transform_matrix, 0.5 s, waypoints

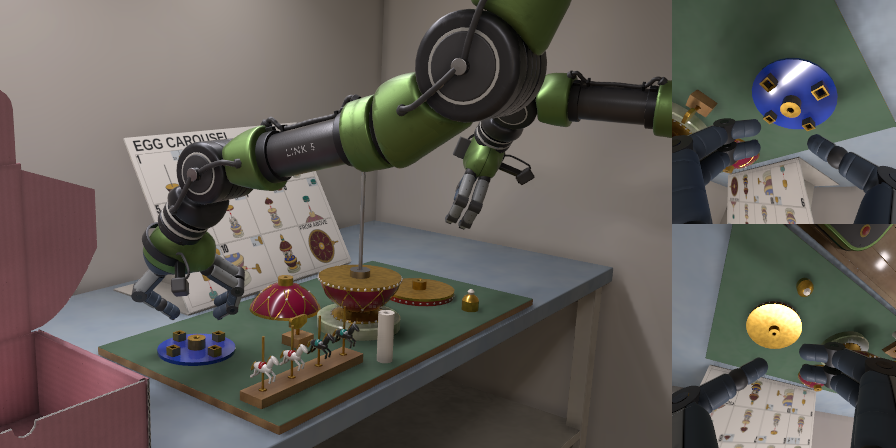R 485 -171 144, 28 20 -94, -58 82 0, 30, tips 0 -24 130, 12 23 131, -12 23 131. L 621 251 60, 17 -40 -90, 75 65 -15, 45, tips 0 32 129, 12 -30 131, -12 -30 131. Base. Camera -168 923 422, 62 -75 -22, -77 -64 3
right matrix: -0.768 -0.576 0.280 0.485 -0.542 0.817 0.197 -0.171 -0.343 0.000 -0.939 0.144; gripper: 0.030; thumb: 0.000 -0.024 0.130; index: 0.012 0.023 0.131; middle: -0.012 0.023 0.131
left matrix: -0.645 0.745 0.169 0.621 0.647 0.650 -0.398 0.251 -0.407 -0.148 -0.902 0.060; gripper: 0.045; thumb: 0.000 0.032 0.129; index: 0.012 -0.030 0.131; middle: -0.012 -0.030 0.131
base: 0.000 0.000 0.000

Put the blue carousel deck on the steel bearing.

right matrix: -0.769 -0.576 0.278 0.484 -0.541 0.817 0.199 -0.171 -0.342 0.003 -0.940 0.144; thumb: 0.000 -0.025 0.130
left matrix: -0.645 0.745 0.169 0.623 0.647 0.650 -0.398 0.252 -0.407 -0.148 -0.902 0.022; gripper: 0.021; thumb: 0.000 0.019 0.129; index: 0.012 -0.018 0.130; middle: -0.012 -0.018 0.130
base: 0.001 0.000 0.001
